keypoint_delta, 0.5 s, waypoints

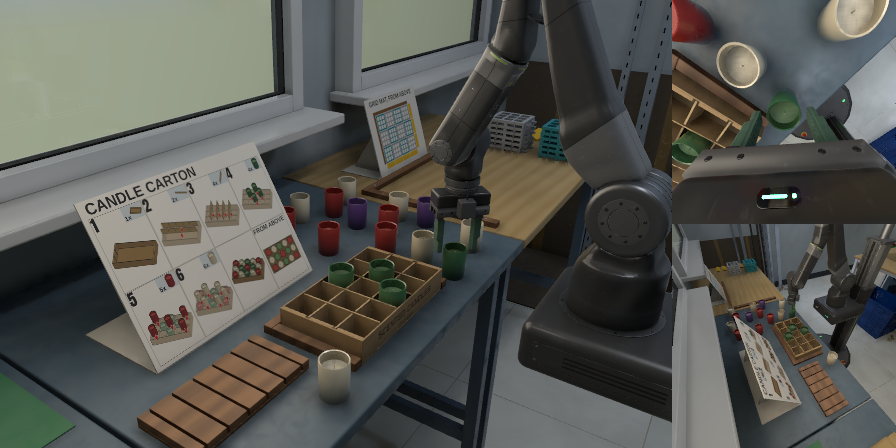R 253 550 1107, 0 100 0, 98 0 18, 64. Base. Camera 625, 0 41 91, 100 -1 0

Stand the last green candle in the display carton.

R501512500499499500499499500 B500500500
